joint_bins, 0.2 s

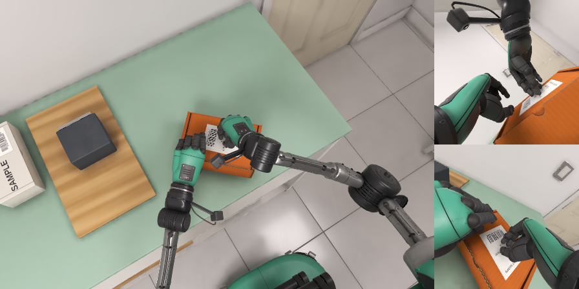R joints 69 13 -52 91 22 -91 62, 610 12 101, 13 13 -98, 98 -14 11, 6, tips 15 37 125, 21 57 126, 4 58 126, -13 57 122, -28 60 109. L joints 38 39 -33 103 67 -12 -25, 628 78 124, 71 -47 -53, -35 42 -84, 9, tips 14 -29 124, 16 -63 125, 7 -43 74, -10 -40 66, -22 -39 59. Torso joints 229. Base. Camera 327 197 962, 30 -17 -94, -44 -90 2

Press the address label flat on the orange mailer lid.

125 133 129 136 129 125 129 30 128 127 128 128 128 128 128 128 128 128 128 128 128 128 128 146 126 116 120 151 105 129 24 128 128 128 128 128 128 128 128 128 128 128 128 128 128 128 128 128 128 128
